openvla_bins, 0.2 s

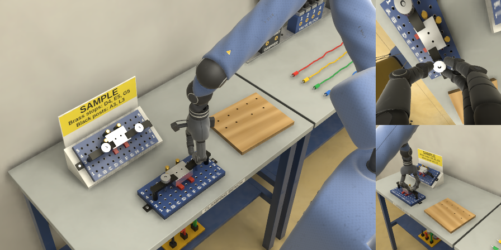R 30 95 1618, -1 72 69, -19 -68 71, 21, tips 0 -22 177, 15 21 178, -15 21 178. Base. Camera 2155, 1 -72 -70

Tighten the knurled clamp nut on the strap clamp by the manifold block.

127 128 129 127 182 180 10 128 128 128 128 127 128 128 127 128 128 128 128
